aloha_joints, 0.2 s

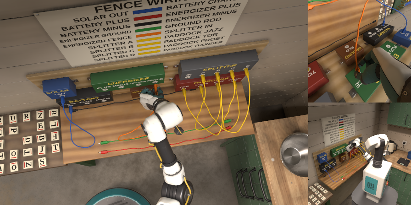R joints 36 42 102 52 -90 -100, 573 -445 248, 74 -43 -52, 14 85 -50, 2, tips 16 35 124, 16 58 126, 7 45 62, -11 43 56, -22 42 51. Torso joints 428. Base. Camera 244 -340 1293, 26 -8 -96, -29 -96 0
[0.626, 0.738, 1.779, 0.899, -1.570, -1.738, 0.02, 0.016, 0.035, 0.124, 0.016, 0.058, 0.126, 0.007, 0.045, 0.062, -0.011, 0.043, 0.056, -0.022, 0.042, 0.051, 0.428, 0.000, 0.000, 0.000]

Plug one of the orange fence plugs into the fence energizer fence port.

[0.643, 0.722, 1.757, 0.885, -1.574, -1.753, 0.00, 0.016, 0.044, 0.121, 0.018, 0.049, 0.123, 0.007, 0.045, 0.063, -0.011, 0.044, 0.055, -0.021, 0.041, 0.051, 0.428, 0.000, 0.000, 0.000]
